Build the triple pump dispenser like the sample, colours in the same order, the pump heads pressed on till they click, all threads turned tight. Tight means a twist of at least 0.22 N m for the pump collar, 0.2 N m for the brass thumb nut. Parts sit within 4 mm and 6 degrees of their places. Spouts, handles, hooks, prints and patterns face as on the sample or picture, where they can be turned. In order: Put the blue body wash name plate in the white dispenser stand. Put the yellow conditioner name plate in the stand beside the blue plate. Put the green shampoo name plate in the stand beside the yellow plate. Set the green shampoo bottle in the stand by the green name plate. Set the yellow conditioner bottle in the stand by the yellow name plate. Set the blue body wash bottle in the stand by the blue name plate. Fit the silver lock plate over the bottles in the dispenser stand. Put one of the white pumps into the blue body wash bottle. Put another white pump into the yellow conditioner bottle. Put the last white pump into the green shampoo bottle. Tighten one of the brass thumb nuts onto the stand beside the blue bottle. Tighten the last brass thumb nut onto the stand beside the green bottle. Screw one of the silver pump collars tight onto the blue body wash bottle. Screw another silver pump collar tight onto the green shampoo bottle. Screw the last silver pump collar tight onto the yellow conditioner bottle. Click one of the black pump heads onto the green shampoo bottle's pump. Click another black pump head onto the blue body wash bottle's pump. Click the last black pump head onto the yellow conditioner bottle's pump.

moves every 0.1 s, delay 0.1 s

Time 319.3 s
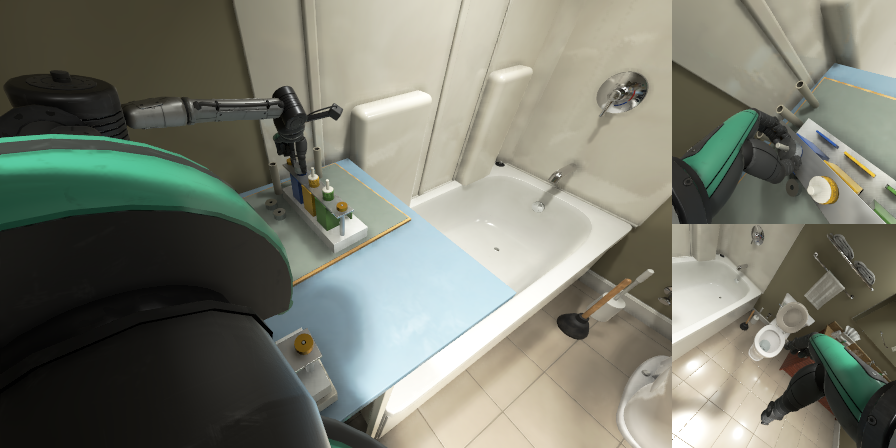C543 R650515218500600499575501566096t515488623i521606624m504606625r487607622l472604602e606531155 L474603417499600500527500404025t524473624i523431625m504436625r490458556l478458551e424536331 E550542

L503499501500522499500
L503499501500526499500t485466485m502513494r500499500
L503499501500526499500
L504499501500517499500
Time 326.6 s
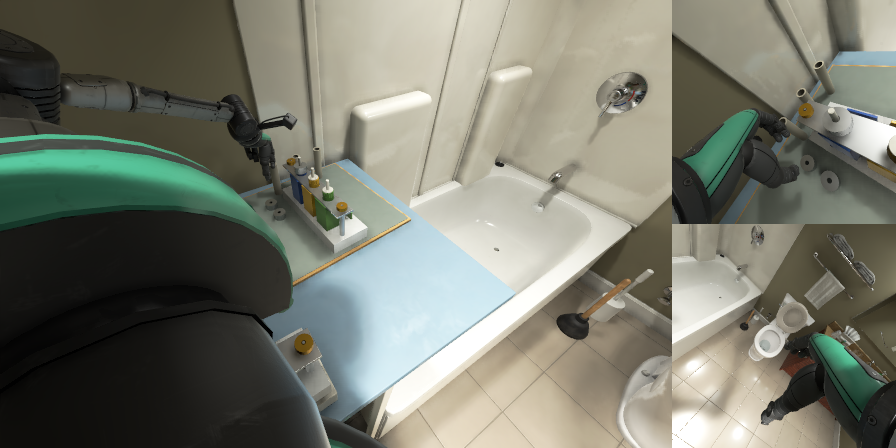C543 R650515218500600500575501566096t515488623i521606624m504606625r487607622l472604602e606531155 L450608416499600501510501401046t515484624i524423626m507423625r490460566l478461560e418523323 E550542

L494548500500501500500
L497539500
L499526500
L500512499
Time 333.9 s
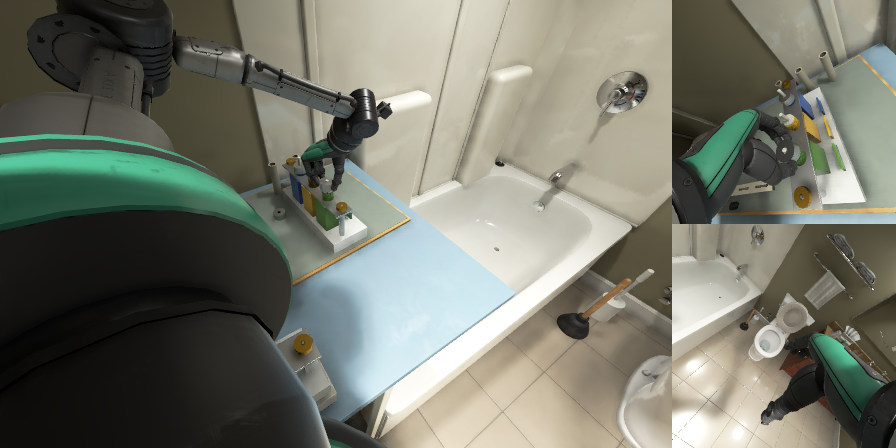C543 R650515218500600499575501566096t515488623i521606624m504606625r487607622l472604602e606531155 L495598389497600500575502434028t515476624i524433625m506433625r489457556l478458551e445516338 E550542

hold
L500503500
L500506500500500501500m500507497
L500507499
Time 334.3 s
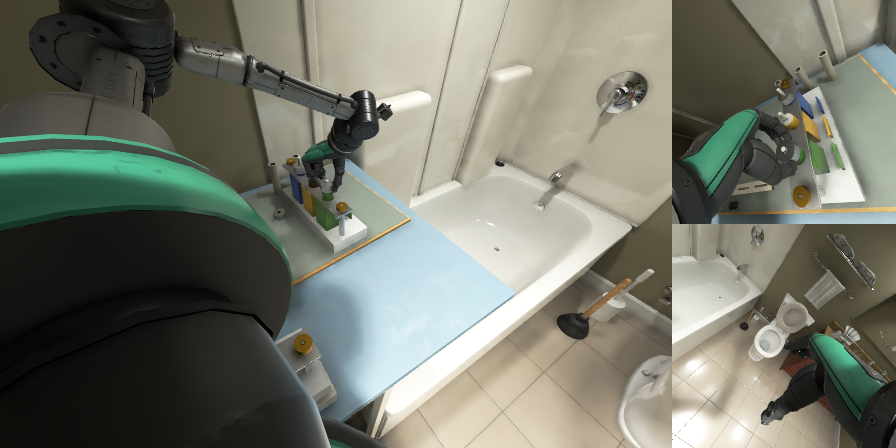C543 R650515218500600499575501566096t515488623i521606624m504606625r487607622l472604602e606531155 L495599388497600500575502434028t515476624i524433625m506433625r489457556l478458551e445516338 E550542

L500506499501501501500
L500503500501507500500
L500501500500514499500
L499500499499522498500
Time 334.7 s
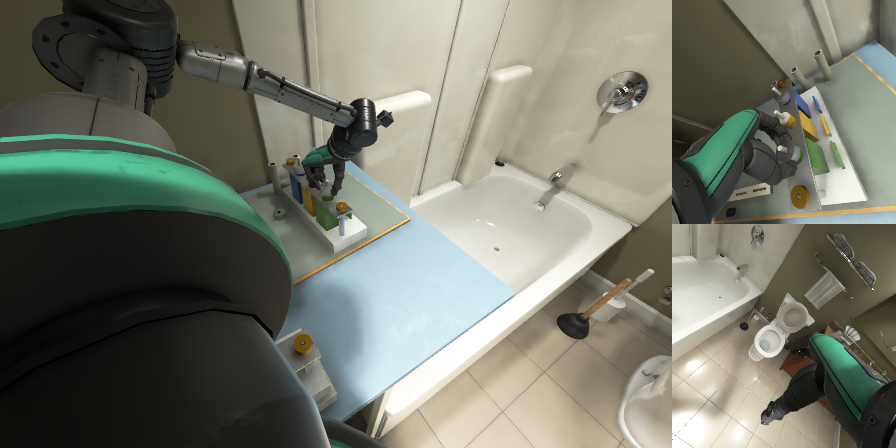C543 R650515218500600499575501566096t515488623i521606624m504606625r487607622l472604602e605531155 L495601388496600501570503429028t515476624i524433625m506433625r489457556l478458551e445517338 E550542

L499500499499529498500
L501500499500532499500e467513486
L502500499500533499500e481488485
L501500499500532499500
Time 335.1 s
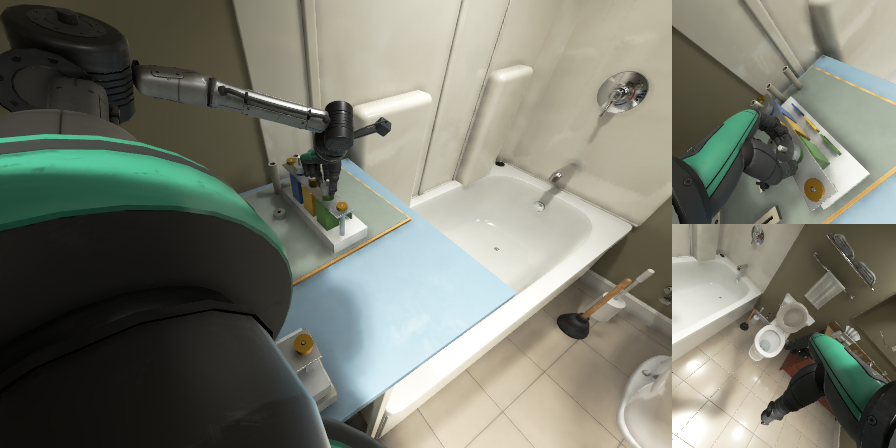C543 R650515218500600499575501566096t515488623i521606624m504606625r487607622l472604602e606531155 L495601388499600501535501406028t516476624i524433625m506433625r489457556l478458551e432523334 E550542

L500500499500533499500
L500500499499537500500
L499500499500536500500
L499500499500528499500
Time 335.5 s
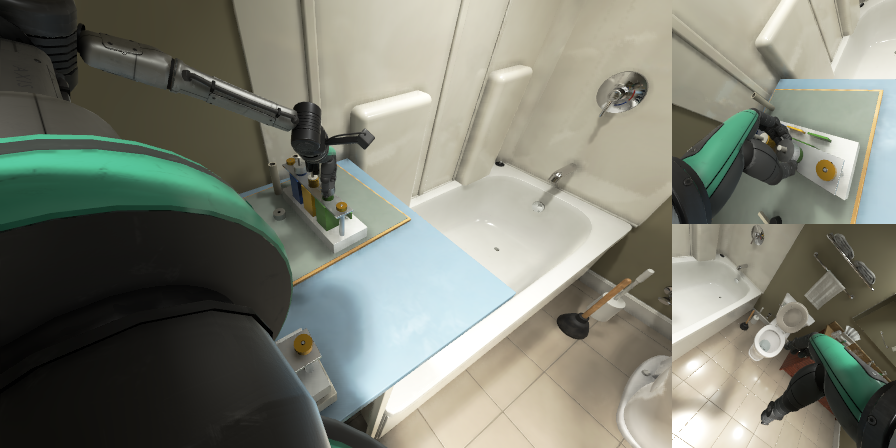C543 R650515218500600499575501566096t515488623i521606624m504606625r487607622l472604602e606531155 L495601388499600501490501401028t515476624i524433625m506433625r489457556l478458551e427512327 E550542

L500500499500518500500t500492498i499505499m500504499
L500500499t500499500i500501500m500501500
Lt500501500i500499500m500499500
Lt500502500i500499500m500499500
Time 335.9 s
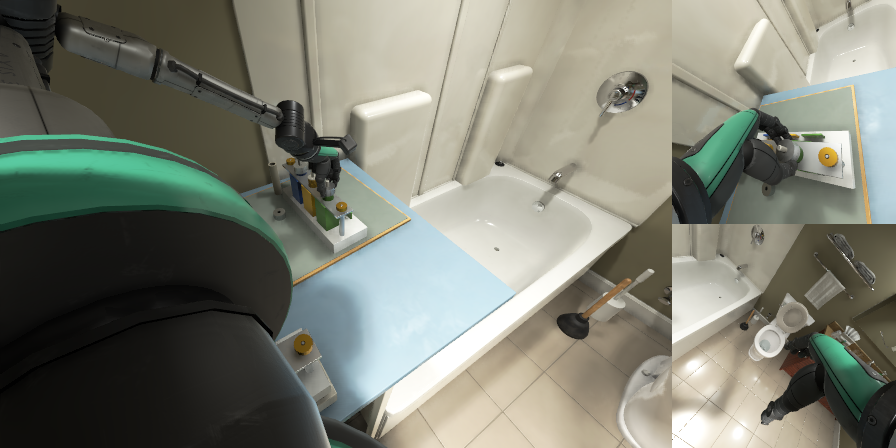C543 R650515218500600499575501566096t515488623i521606624m504606625r487607622l472604602e606531155 L495601388499600501461501408031t515477624i524431626m506431625r489457556l478458551e427507324 E550542

Lt500502500i500499500m500498500
Lt500503500i500498500m500498500
Lt500507500i500492500m500492500r500501502l500501502
Li499490499m500490499r500501504l500501503
Li499494500m500494500r501503505l501503504
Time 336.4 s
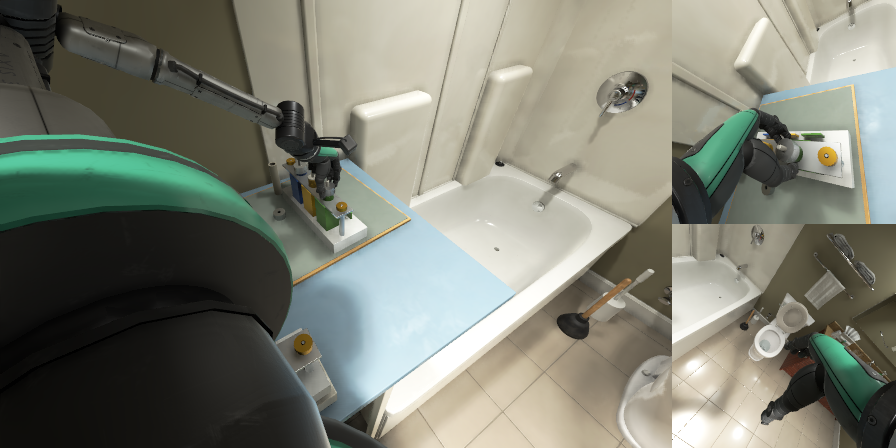C543 R650515218500600499575501566096t515488623i521606624m504606625r487607622l472604602e606531155 L495601388499600501462501408042t515482624i524425626m506425625r490458557l478459552e427507324 E550542

Li500498500r500501506l501501505
hold
Lr500499503l500499503
Lr500500502l500500502
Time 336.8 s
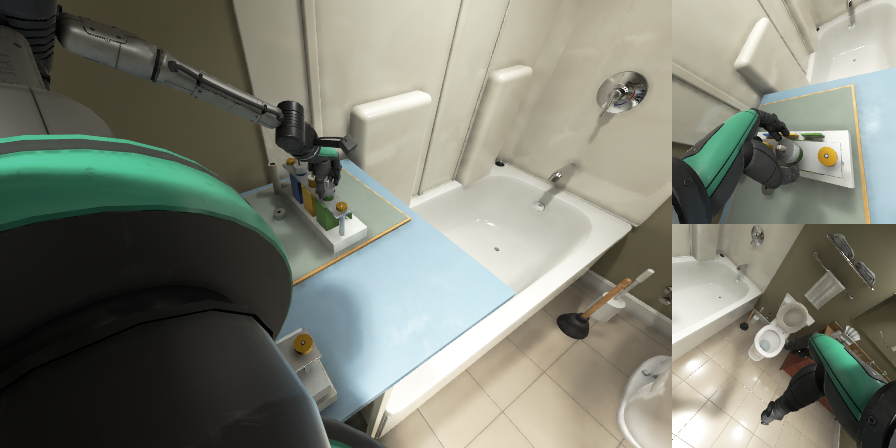C543 R650515218500600499575501566096t515488623i521606624m504606625r487607622l472604602e606531155 L495601388499600501462501408049t515485624i524421626m506421625r490459564l478460558e427507324 E550542

Lr500500502
hold
L500499500500498500500
L500499500500492500500
L500500500500483500500
L500500500500472500500
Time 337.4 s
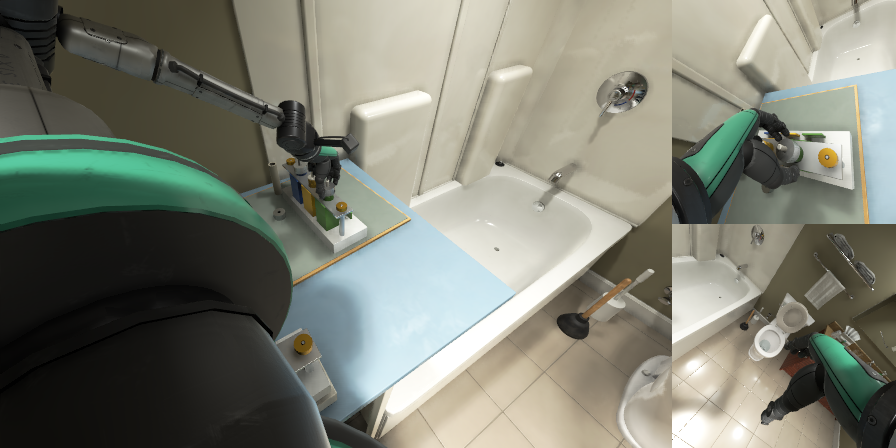C543 R650515218500600499575501566096t515488623i521606624m504606625r487607622l472604602e606531155 L495601388499600501467501406049t515485624i524421626m506421625r490459566l478461559e427508324 E550542

L501500500500465500500
L501500500500464500500e505532517
L501500500500465500500
L499500500500468500500e507540515
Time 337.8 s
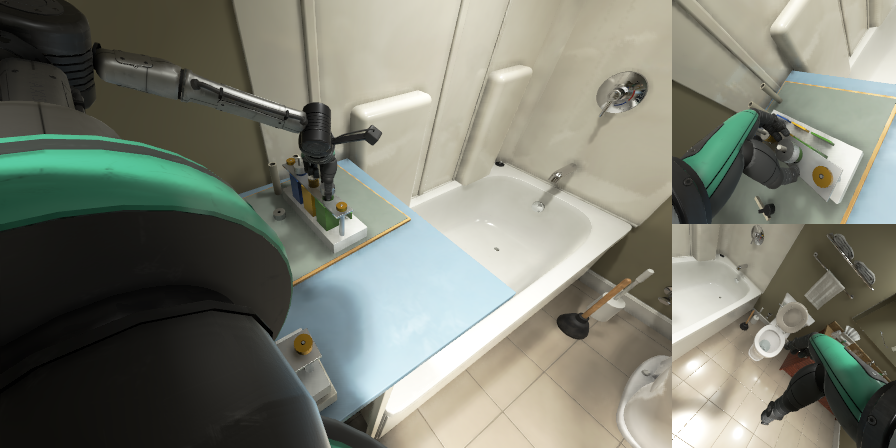C543 R650515218500600499575501566096t515488623i521606624m504606625r487607622l472604602e606531155 L495601388500600501513501401049t515485624i524421626m506421625r490459566l478461559e427518330 E550542

L496500501500472501500e516513513
L497500500500475501500e525484511
L501499499500477500500
L502499499500471500500
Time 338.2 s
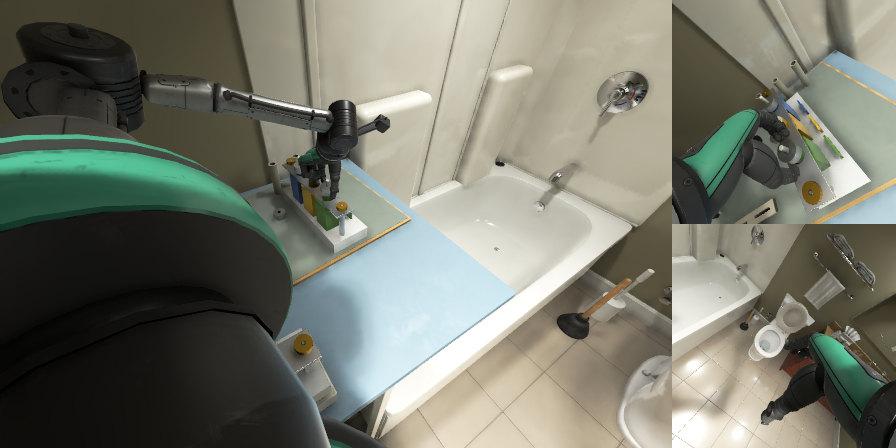C543 R650515218500600499575500566096t515488623i521606624m504606625r487607622l472604602e606531155 L495601388499600501554501416049t515485624i524421626m506421625r490459566l478461559e434524335 E550542

L501499500500462500500
L501500500499458500500
L501500500499459500500
L501500500500467500500
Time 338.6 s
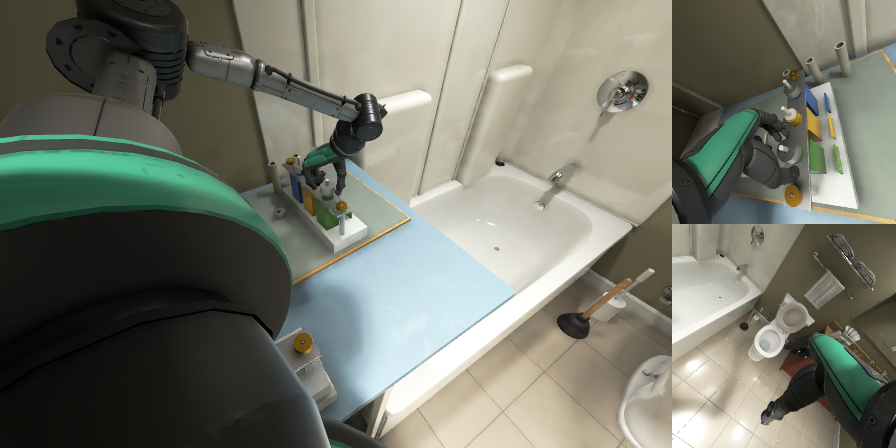C543 R650515218500600499575501566096t515488623i521606624m504606625r487607622l472604602e606531155 L495601388500600500589500455049t515485624i524421626m506421625r490459566l478461559e449517340 E550542

L500500500500477500500
L494498500500487500500
L486495501500495500500
L485495499
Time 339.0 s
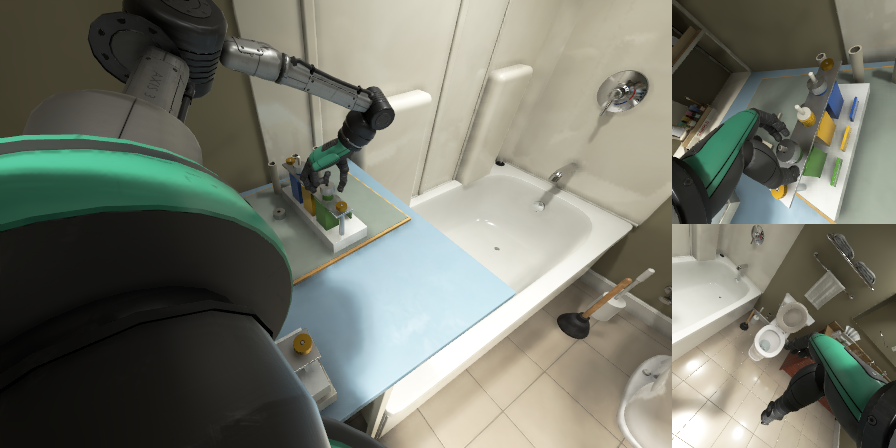C543 R650515218500600499575501566096t515488623i521606624m504606625r487607622l472604602e606531155 L495601388500600500600500490049t515485624i524421626m506421625r490459566l478461559e457518342 E550542

L490498494
L492499492
L490499492t498492500
L488500494t498490500
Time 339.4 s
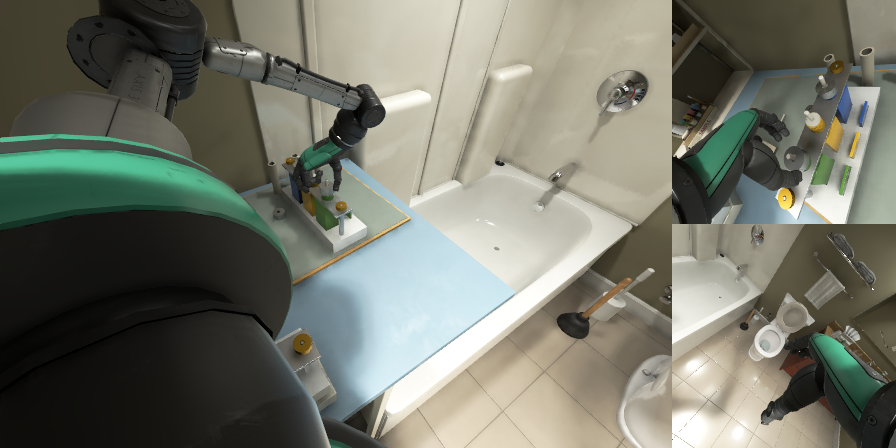C543 R650515218500600499575501566096t515488623i521606624m504606625r487607622l472604602e605531155 L491600386500600500600500491056t516492624i524421626m506421625r490459566l478461559e451518340 E550542

L487500498t499487500
L487500502t502487500
L488501505t505487499
L491501508
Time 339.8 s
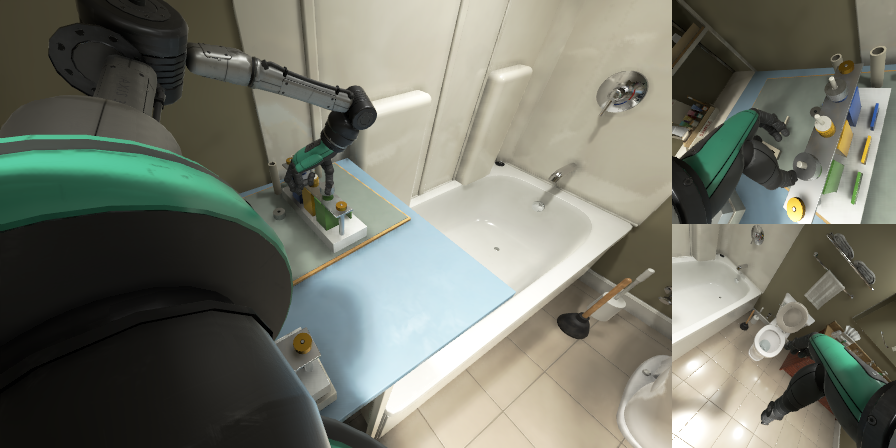C543 R650515218500600500575501566096t515488623i521606624m504606625r487607622l472604602e606531156 L486599385500600500600500491052t509488624i524421626m506421625r490459566l478461559e446519340 E550542

L494501511t507494499
L497500512t507498500
L500500512t508501501
L504500511t507504501
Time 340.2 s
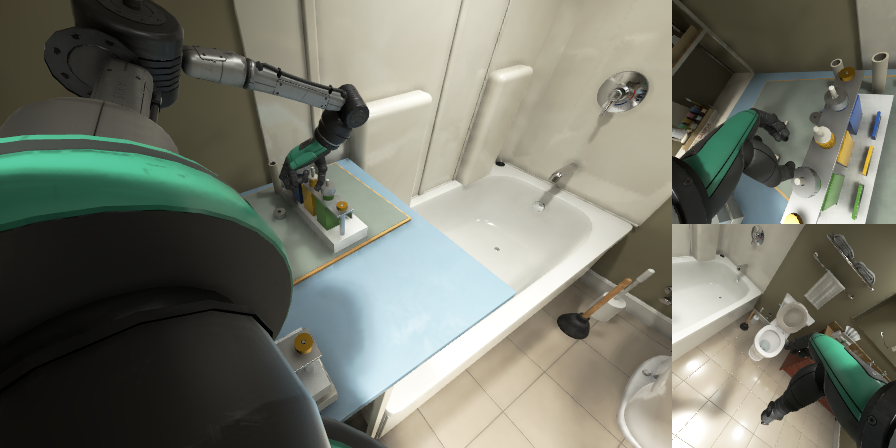C543 R650515218500600499575501566096t515488623i521606624m504606625r487607622l472604602e606531155 L483600388500600500600500491041t513477623i524421626m506421625r490459566l478461559e446520340 E550542

L506500510t505506501
L508500507t503509501
L511500504t501510501
L513501501t499512501
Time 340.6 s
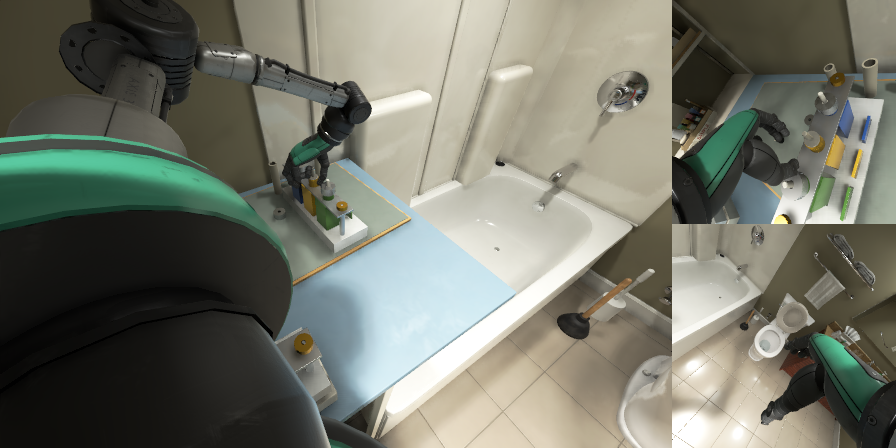C543 R650515218500600499575501566096t515488623i521606624m504606625r487607622l472604602e606531155 L485600392500600500600500491040t519476623i524421626m506421625r490459566l478461559e450519341 E550542

L513501498t496513501
L511501493t494513501
L508500490t492511501
L505500488t491508500
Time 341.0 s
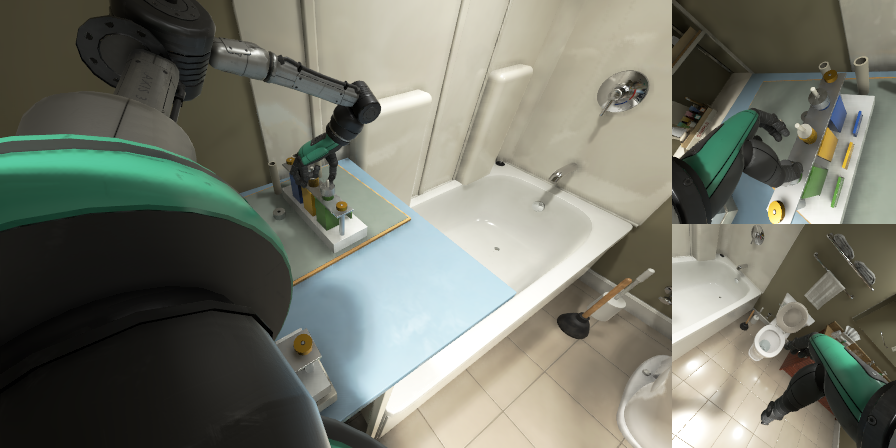C543 R650515218500600499575501566096t515488623i521606624m504606625r487607622l472604602e606531155 L490600392500600501600500492049t522485624i524421626m506421625r490459566l478461559e454518341 E550542

L502500488t491502500
L498500488t492498499
L495500490t496495499
L493500493t498494499
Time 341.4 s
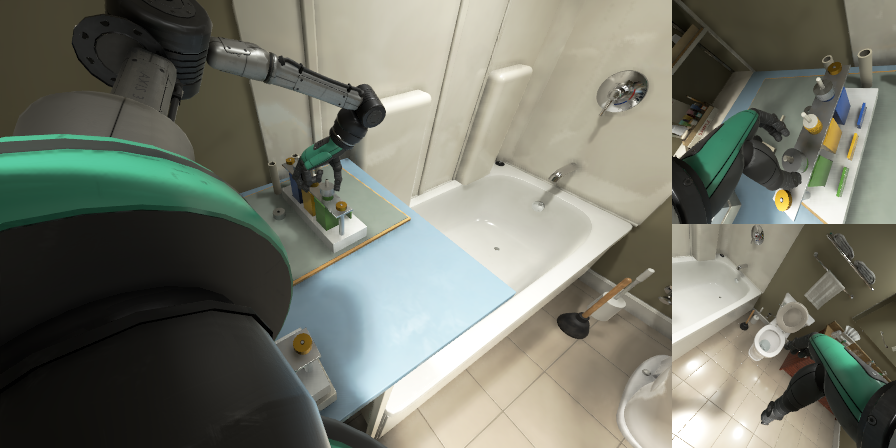C543 R650515218500600499575501566096t515488623i521606624m504606625r487607622l472604602e606531155 L491600387500600500600500491058t513494625i524421626m506421625r490459566l478461559e453518341 E550542

L491501495t500493500
L490500497t502493500
L488501500t503492500
L489501504t504491500
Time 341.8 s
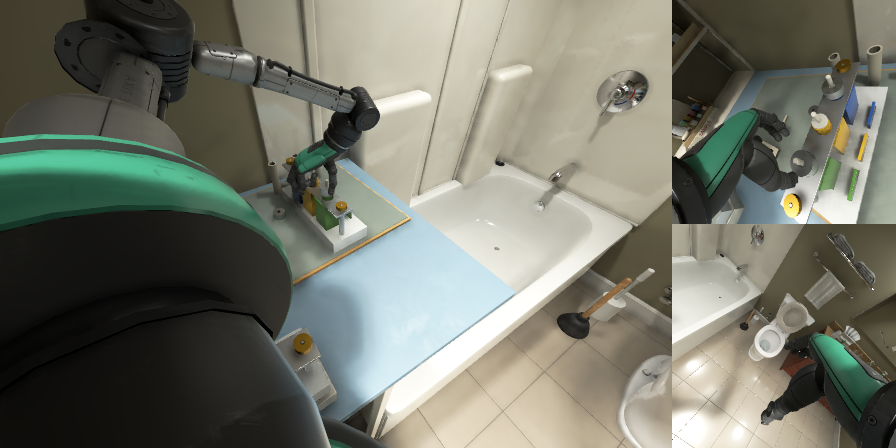C543 R650515218500600499575501566096t515488623i521606624m504606625r487607622l472604602e606531155 L488600385500600500600500491055t510491624i524421626m506421625r490459566l478461559e448519340 E550542

L490500507t506490500
L492500510t508491501
L495501512t509493501
L499501513t510497501
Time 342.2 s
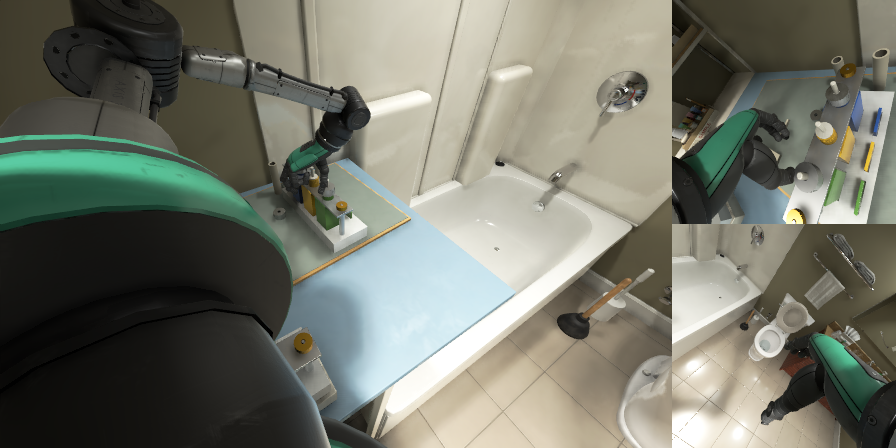C543 R650515218500600500575501566096t515488623i521606624m504606625r487607622l472604602e606531156 L484600387500600500600500491046t509482624i524421626m506421625r490459566l478461559e445520340 E550542

L503501512t510501501
L507500511t507504500
L509500508t505507500
L511500505t502509500
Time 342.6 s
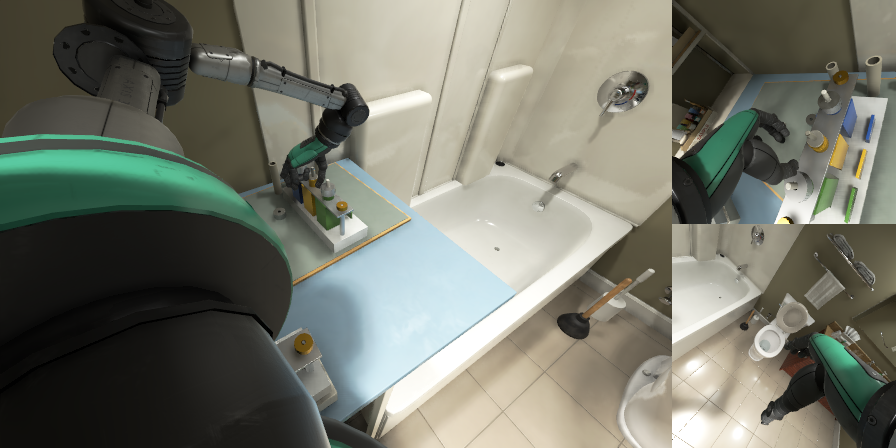C543 R650515218500600499575501566096t515488623i521606624m504606625r487607622l472604602e606531155 L484600391500600500600500491041t518477624i524421626m506421625r490459566l478461559e449519340 E550542

L512500502t499510501
L512500499t497511501
L512500495t495511501
L510500492t492511501
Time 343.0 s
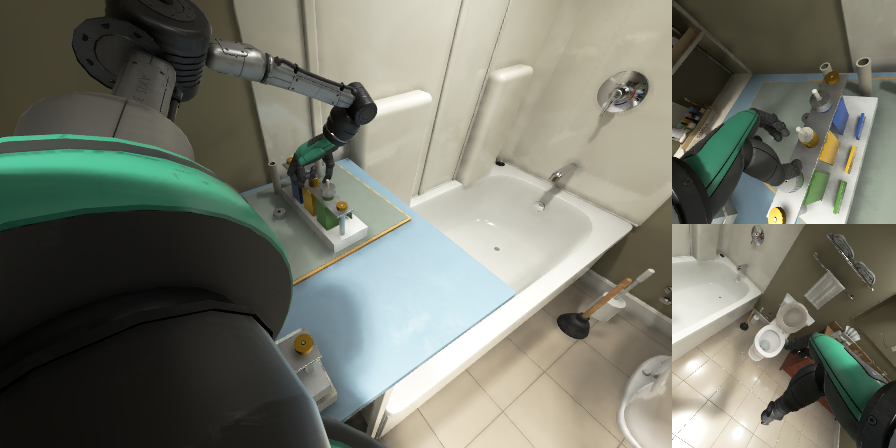C543 R650515218500600499575501566096t515488623i521606624m504606625r487607622l472604602e606531155 L488600392500600500600500491043t523479624i524421626m506421625r490459566l478461559e453518341 E550542

L508500489t490510500
L504500487t489506500
L500500487t489501499
L496500489t492497499
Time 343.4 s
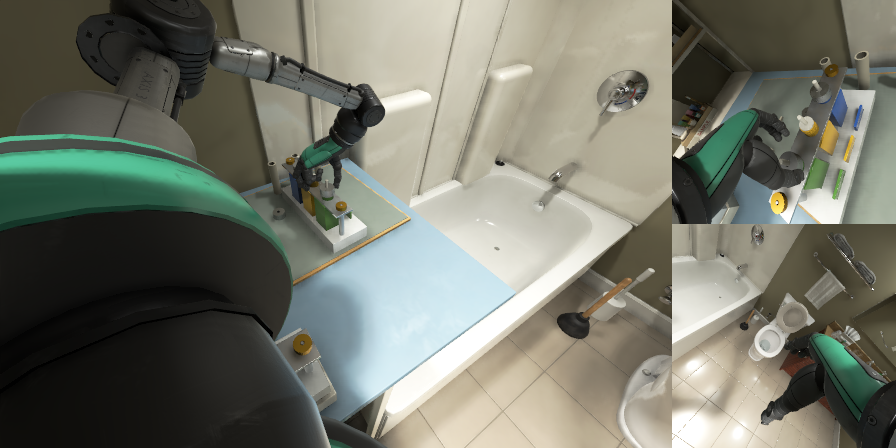C543 R650515218500600499575501566096t515488623i521606624m504606625r487607622l472604602e605531155 L491600389500600500600500491057t517493625i524421626m506421625r490459566l478461559e454518341 E550542

L493500492t496494500
L492501494t499494500
L490501496t502493500
L490500499t503493500
